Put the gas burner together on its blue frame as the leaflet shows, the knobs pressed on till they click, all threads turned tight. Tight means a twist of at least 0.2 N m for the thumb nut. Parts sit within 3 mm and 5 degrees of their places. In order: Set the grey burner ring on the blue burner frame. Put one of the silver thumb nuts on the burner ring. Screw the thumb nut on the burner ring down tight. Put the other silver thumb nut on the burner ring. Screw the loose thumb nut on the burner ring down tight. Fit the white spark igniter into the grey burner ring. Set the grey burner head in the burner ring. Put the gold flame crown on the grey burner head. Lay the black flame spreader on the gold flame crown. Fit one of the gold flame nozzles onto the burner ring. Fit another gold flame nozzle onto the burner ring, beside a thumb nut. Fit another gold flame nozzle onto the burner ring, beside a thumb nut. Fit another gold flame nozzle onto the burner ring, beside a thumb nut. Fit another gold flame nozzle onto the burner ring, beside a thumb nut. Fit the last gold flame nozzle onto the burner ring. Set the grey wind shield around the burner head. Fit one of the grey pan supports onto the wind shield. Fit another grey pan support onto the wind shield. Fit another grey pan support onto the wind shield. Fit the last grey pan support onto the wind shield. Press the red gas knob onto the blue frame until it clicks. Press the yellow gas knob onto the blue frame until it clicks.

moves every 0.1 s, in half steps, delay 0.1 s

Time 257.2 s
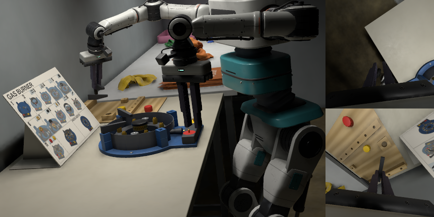C516 R413617759483593532413501451011e484545785 L507608562500600500417500556021e581547556

R559502403498574499500e470494427
R559502401498574499500e475496426
R558502401497574501500e478502430
R559502401497574501500e482506436
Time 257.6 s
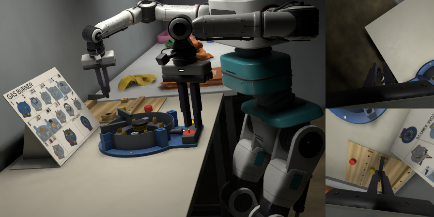C516 R426617738503594535400501504011e477544769 L507608562500600500417500556021e581547556

R558502401497574501500e488508443
R558502401499574502500e490508446
R556502398499572502500e493506449
R556502398497572501500
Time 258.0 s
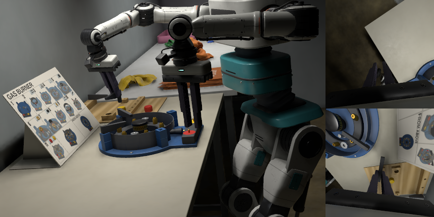C516 R439618716520594528417500556011e474545756 L507608562500600500417500556021e581547556

R555502397497574501500
R555502397499574502500
R555502397499574502500
R553500396499574502500
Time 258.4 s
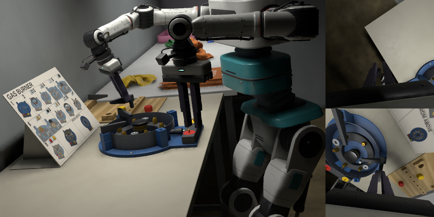C516 R451619694530594514458500591011e474547747 L507608562500600500417500556021e581547556

R551500396500574500500
R551502396500574500500
R550502397499574502500
R548500397499574502500e504482476
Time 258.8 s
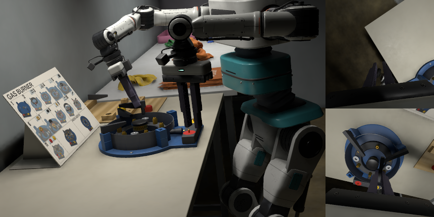C516 R463619672532595496513500599011e474547742 L507608562500600500417500556021e581547556

R548500397499574502500e505480472
R548500399500572500500e507482464
R543502405500568500500
R536500415500562500500
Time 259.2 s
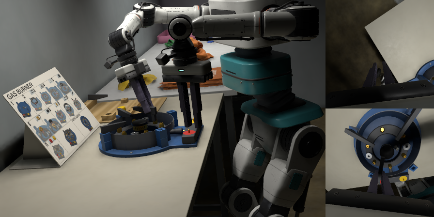C516 R474619649525595481562500579011e475544736 L507608562500600500417500556021e581547556

R527500436500548500500
R518500458500532500500
R509500480500516500500
hold
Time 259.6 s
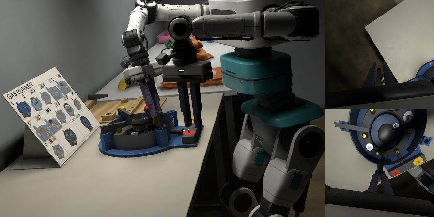C516 R480620637517595474583500556011e477540728 L507608562500600500417500556021e581547556

R499498502
hold
R499500502
R496508509
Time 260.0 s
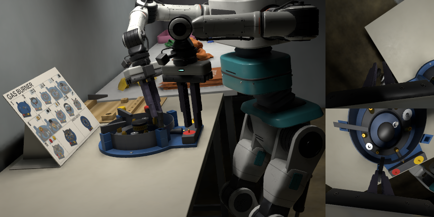C516 R480620637517595474584500555011e478540727 L507608562500600500417500556021e581547556

R493516517
R495518513
R498518504
R501522498
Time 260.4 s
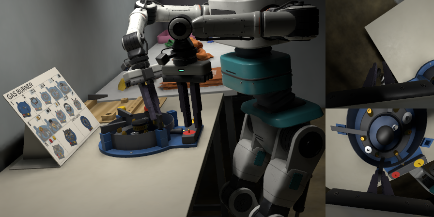C516 R478623639517595474583500555011e477541729 L507608562500600500417500556021e581547556

R501526498
R499528502
R499522502
R499512502501500503500
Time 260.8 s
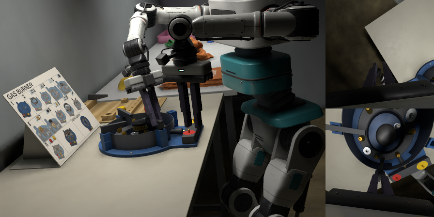C516 R478629639517595474583500555011e476544728 L507608562500600500417500556021e581547556

hold
hold
R499504502503500499510
hold
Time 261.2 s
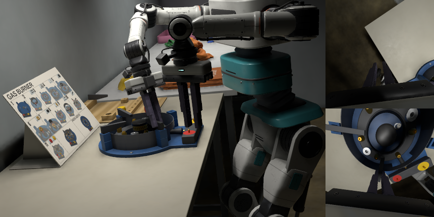C516 R478630639517595474583501555011e476545728 L507608562500600500417500556021e581547556

hold
hold
R501494498
R501470498
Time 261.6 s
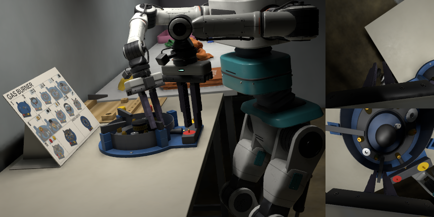C516 R478630639517595475583500555021e476545728 L507608562500600500417500556021e581547556

R498448506499496502500
R486446538498476499500
R474456571499454497500
R465474594499440497500
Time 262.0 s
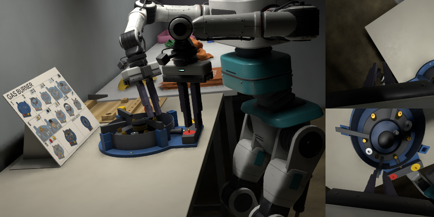C516 R476620644520595476576500565021e476541731 L507608561500600500417500556021e581547556

R462492604497432497500
R461502607497430497500
R457508610499430497500
R457510610501430498500
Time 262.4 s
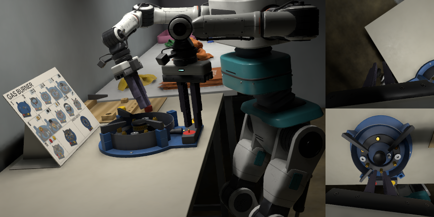C516 R468618667531594487536501593021e474545744 L507608562500600500417500556021e581547556

R458510608502430496500
R456510609502430496500
R453510610502430496500
R456508609502430496500
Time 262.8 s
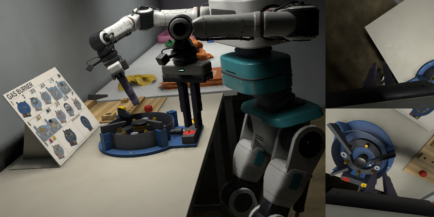C516 R458620691536593505485501599021e473549750 L507608562500600500417500556021e581547556

R456508609503430499500
R453510610503430499500
R451510610503430497500e503494528
R449508609503430497500e506490533
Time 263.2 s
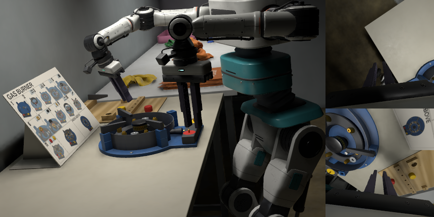C516 R447622715530592524437500578021e474550756 L507608562500600500417500556021e581547556

R447508608503430499500e508490543
R447508608503430499500
R448508606504430500500
R447508604504430500500
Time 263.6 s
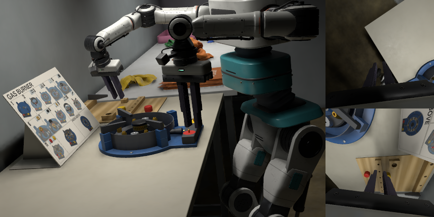C516 R436624738515591538407500536021e476548765 L507608562500600500417500556021e581547556

R447508604504430500500
R447508604504430500500
R447510604504430500500
R446508601504430502500
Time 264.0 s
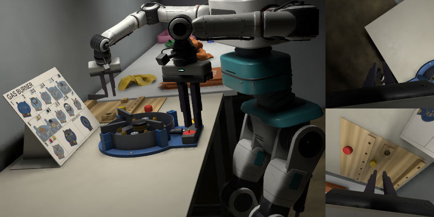C516 R424626761494590543401500485021e481547780 L507608562500600500417500556021e581547556

R447508599504430502500
R445508598504432502500
R446508597503432503500
R448508597503430503500e558512562
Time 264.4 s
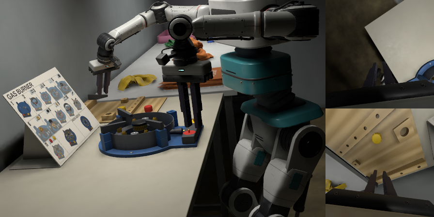C516 R412628782472589536422500438021e491549796 L507608562500600500417500556021e581547556

R449508595503430503500e551510548
R452508588503434503500 Le502496501
R457506580503440503500
R467504562503454503500
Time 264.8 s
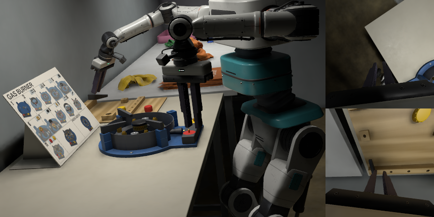C516 R401630802456588518461500408021e501552807 L507608562500600500417500556021e581547556

R478504541501470503500
R490500519501484503500
hold
R501500498
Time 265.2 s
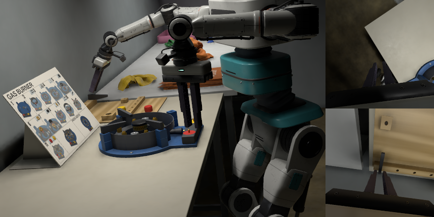C516 R397630810452587510480500402021e503554808 L507608562500600500417500556021e581546556

hold
hold
hold
R500518500
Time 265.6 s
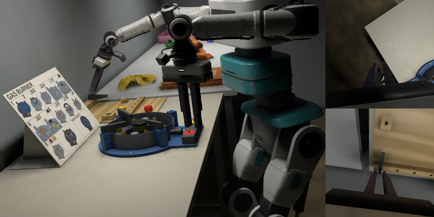C516 R397630810452587510480500402021e503554808 L507608562500600500417500556021e581546556

R501536498
R501540498
R500532500502500501479
R500518500
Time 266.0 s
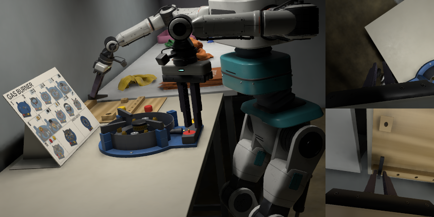C516 R397637810452587510480500402021e502555808 L507608562500600500417500556021e581546556

R500506500500500500500
hold
hold
hold
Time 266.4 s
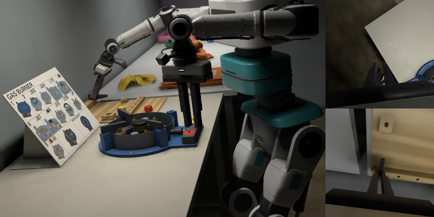C516 R397639810451587510480500402011e501556807 L507608562500600500417500556021e581546556

R500496500
R500474500
R501444498
R506412492500504500500
R515402480500512500500
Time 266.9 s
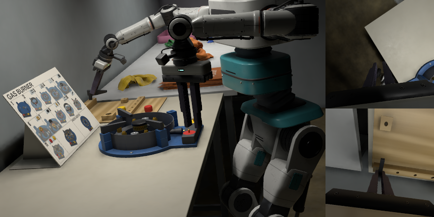C516 R398631809452587510480501402011e502555808 L507608562500600500417500556021e581546556

R532420455500524500500
R549450432498538499500
R559476418498546499500
R563492414499550497500
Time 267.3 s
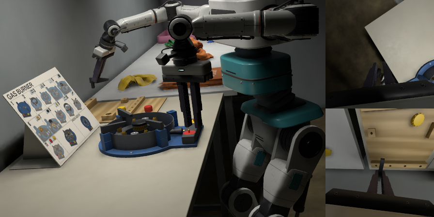C516 R406616799455587520459500409011e506551811 L507608562500600500417500556021e581546556

R564500410499550497500e466480473
R568504407498550499500e460476466
R568504407498552499500
R570506408499552497500
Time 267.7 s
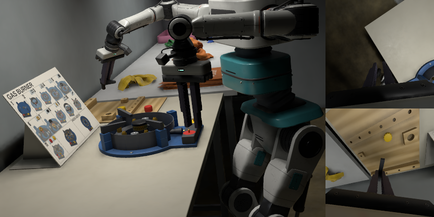C516 R420616780466587535429500430011e501548806 L507608562500600500417500556021e581546556

R570506408499550497500
R570504406498550499500
R570504406496552498500e451484431
R569504405496552498500
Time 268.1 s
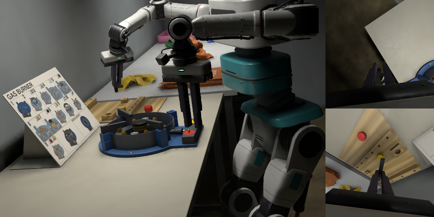C516 R435617760482588544408500462011e490545794 L507608562500600500417500556021e581546556

R569504405498550499500
R571504404498550499500
R569502403498550499500e469488424
R569502403498550499500e476482424
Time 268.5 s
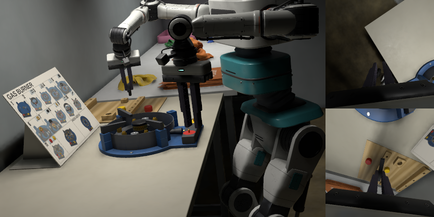C516 R450618740499589546400500499011e481543778 L507608562500600500417500556021e581546556

R567502405497550501500e480488429
R567504405497550501500e484496435
R568504403497550501500
R568502403497552501500
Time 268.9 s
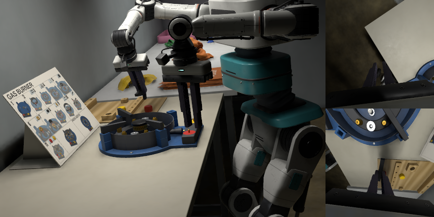C516 R465618719516589543406500535011e476541762 L507608562500600500417500556021e581546556

R566502402497552501500
R566502402497550501500
R563502403497548501500
R560502410498546499500
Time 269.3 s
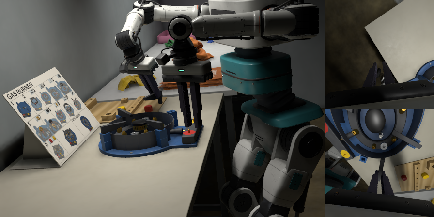C516 R480619698530590533426500567011e474543749 L507608562500600500417500556021e581546556

R545502430498536499500
R530500454499524502500
R515500476499512502500
hold
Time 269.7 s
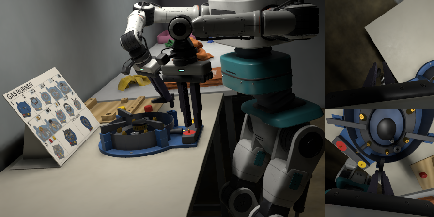C516 R489619684536590525444499583011e474544741 L507608562500600500417500556021e581546556

R500500500498502499500
hold
hold
R491508496500498500500e500500489
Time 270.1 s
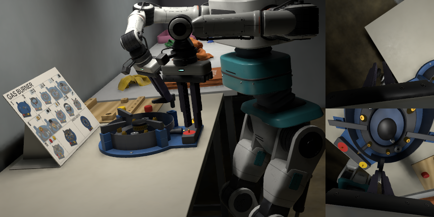C516 R489620684536590524445500584011e474544741 L507608562500600500417500556021e581546556

R485518494e500504485
R489522495
R496520498
R500522500
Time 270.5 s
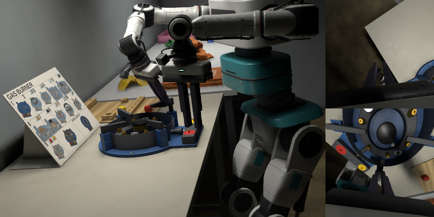C516 R487623683537590524444500583011e474545739 L507608562500600500417500556021e581546556

R500526500
R500526500
R500520500
R500512500
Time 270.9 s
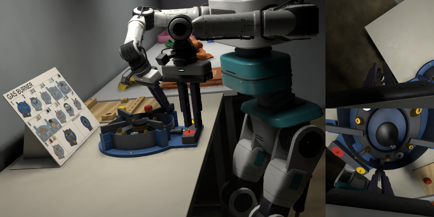C516 R487629683536590524444500583011e474548739 L507608562500600500417500556021e581546556

hold
hold
R500506500500500500510
hold
R500506500499500502500
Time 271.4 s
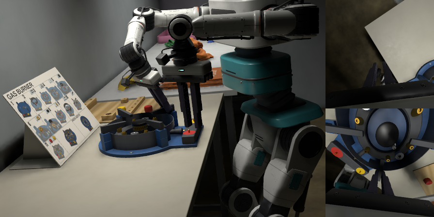C516 R487629683537590525444500583011e474549738 L507608562500600500417500556021e581546556

hold
R500486500
R500462500
R495442511499498502524
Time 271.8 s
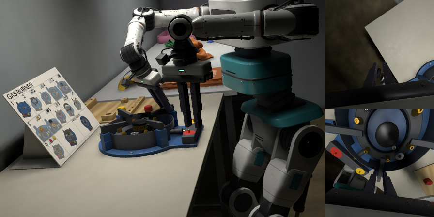C516 R487629683536590524444500583021e474548738 L507608562500600500417500556021e581546556

R489432532496496505500
R483450556494494508500
R477490579493492512500
R472522592491490511500
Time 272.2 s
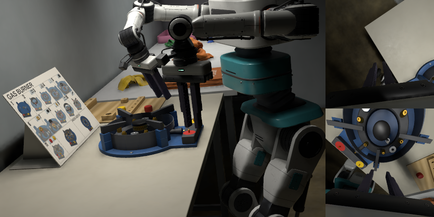C516 R485617689532592523442500582045e475541747 L507608562500600500417500556021e581546556

R470534596491490511500
R469536593490490513500e525506604
R472536592490490513500
R472536592490490513500
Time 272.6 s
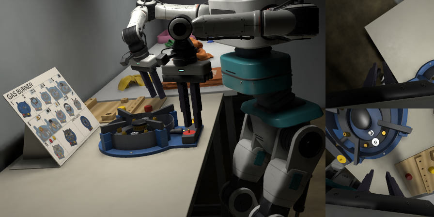C516 R478623710522596517436501577045e478542770 L507608562500600500417500556021e581546556

R470536591490490513500
R470536591490490513500
R472534590488490512500
R472534590488492512500
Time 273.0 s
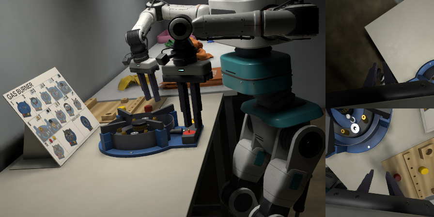C516 R472631730511599510431500572045e488547792 L507608562500600500417500556021e581546556

R471534588490492513500
R477530575491492511500
R483522556492494508500
R490512533
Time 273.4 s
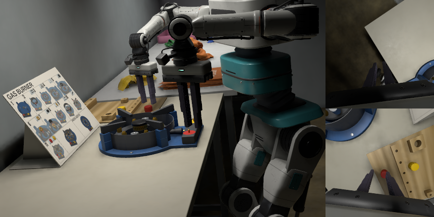C516 R466638748502600501426500567045e504554809 L507608562500600500417500556021e581546556

R495504513
hold
R500500500
hold
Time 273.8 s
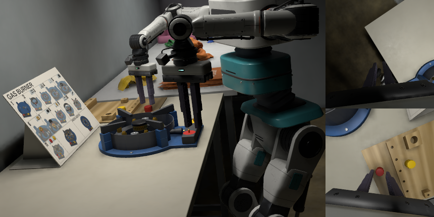C516 R464639752500600500425500566045e507555812 L507608562500600500417500556021e581546556

R500508500
R500522500500498500500
R500530500
R500530500
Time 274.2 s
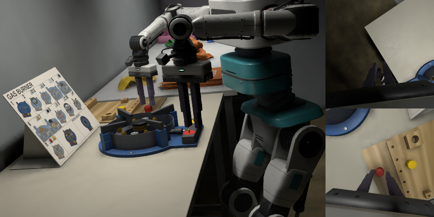C516 R465642752500600500425500566045e507555811 L507608562500600500417500556021e581546556

R498520499e495498496
R498508499e498494499
hold
hold
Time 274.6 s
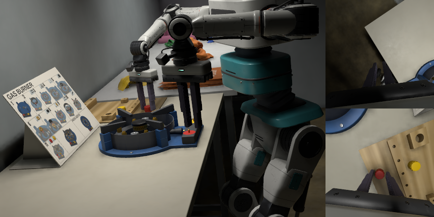C516 R464646752500600500425500566045e506555811 L507608562500600500417500556021e581546556

R500500500500500500460
R500500500500500500460
R500500500500500500460
hold
R502500501500500500465
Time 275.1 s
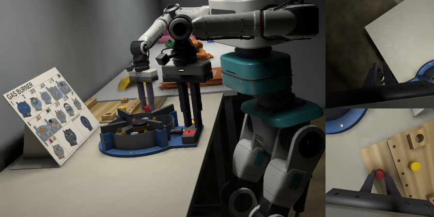C516 R464646752500600500425500566033e506555811 L507608562500600500417500556021e581546556

hold
R504492495
R513476484
R529466462
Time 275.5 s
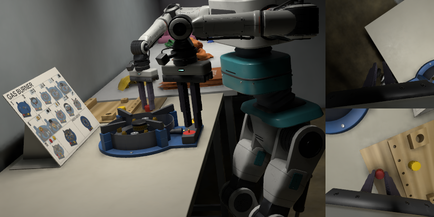C516 R465645752500600500425500566033e506555811 L507608562500600500417500556021e581546556

R549472441
R563480424500500500500
R569488419e457486464
R568490416e447480451
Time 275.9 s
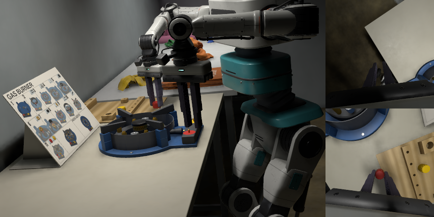C516 R477639738500600500425499566033e502554808 L507608562500600500417500556021e581546556

R565490414
R563490414
R561490413
R555490411
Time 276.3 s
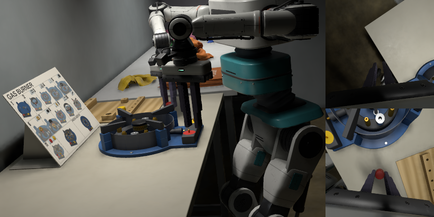C516 R491637720499600500425499566033e489550794 L507608562500600500417500556021e581546556

R553490407e444484391
R549488406
R543486403
R540488402
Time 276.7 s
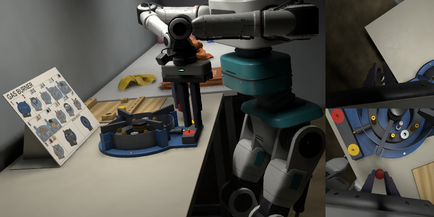C516 R502635700499600501425499566033e477547770 L507608562500600499417500556021e581546556

R532488399
R524486397e495492389
R518486397
R508486395
